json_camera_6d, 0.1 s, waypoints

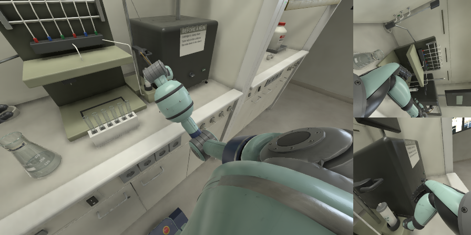R -95 -202 664, -50 5 87, 77 -43 47, 52, tips 15 13 124, 21 80 126, 4 80 125, -12 81 122. L -345 -17 234, 62 -64 44, 67 14 -73, 96, tips 15 12 123, 21 -106 124, 4 -106 125, -13 -107 122. Camera 501, 1 -73 -68
{"right": {"position": [-0.095, -0.202, 0.664], "rotation": [-0.400, -0.900, -0.173, 0.769, -0.432, 0.471], "gripper": 0.052, "thumb": [0.015, 0.013, 0.124], "index": [0.021, 0.080, 0.126], "middle": [0.004, 0.080, 0.125], "ring": [-0.012, 0.081, 0.122]}, "left": {"position": [-0.345, -0.017, 0.234], "rotation": [-0.407, -0.752, -0.518, 0.667, 0.143, -0.731], "gripper": 0.096, "thumb": [0.015, 0.012, 0.123], "index": [0.021, -0.106, 0.124], "middle": [0.004, -0.106, 0.125], "ring": [-0.013, -0.107, 0.122]}}

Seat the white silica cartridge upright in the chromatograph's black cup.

{"right": {"position": [-0.089, -0.201, 0.654], "rotation": [-0.398, -0.899, -0.184, 0.770, -0.436, 0.466], "gripper": 0.052, "thumb": [0.015, 0.013, 0.124], "index": [0.022, 0.080, 0.126], "middle": [0.004, 0.080, 0.125], "ring": [-0.012, 0.081, 0.122]}, "left": {"position": [-0.345, -0.017, 0.234], "rotation": [-0.406, -0.752, -0.519, 0.667, 0.144, -0.731], "gripper": 0.096, "thumb": [0.015, 0.012, 0.123], "index": [0.021, -0.106, 0.124], "middle": [0.004, -0.106, 0.125], "ring": [-0.013, -0.107, 0.122]}}
